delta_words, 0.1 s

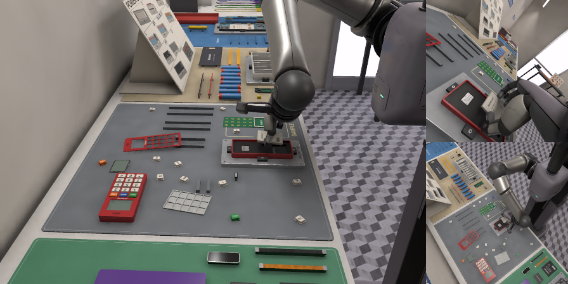R 114 431 763, -13 98 12, 10 -11 99, 21, tips 14 16 91, 14 61 92, 5 38 52, -8 36 47. Base. Camera 473, 0 50 87, 100 1 0

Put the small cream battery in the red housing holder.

R right 11 down 8 near 6 ccw 3 close 15t500509497i501492497m500500501r500500500
